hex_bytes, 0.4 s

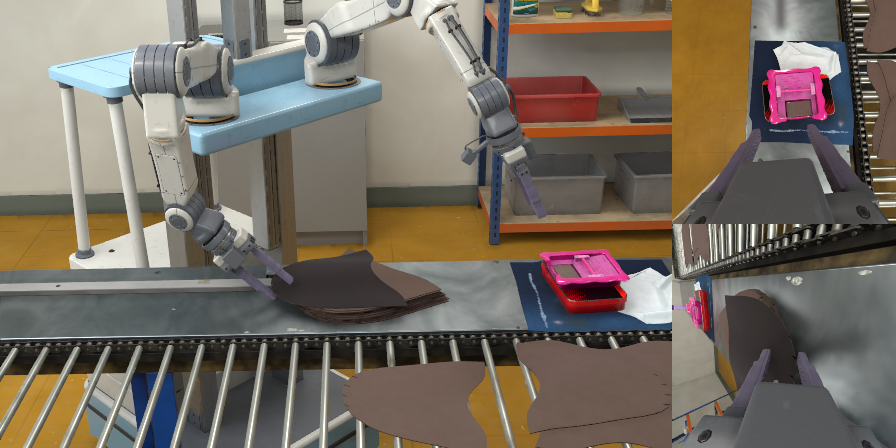R -138 850 1649, 70 71 3, -71 70 -3, 39. L 378 714 1712, 41 91 -1, 6 -4 -100, 68. Camera 889, -1 40 92, 100 3 0

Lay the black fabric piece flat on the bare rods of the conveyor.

8027ED804800800800FFE8027FF8018008007FF261
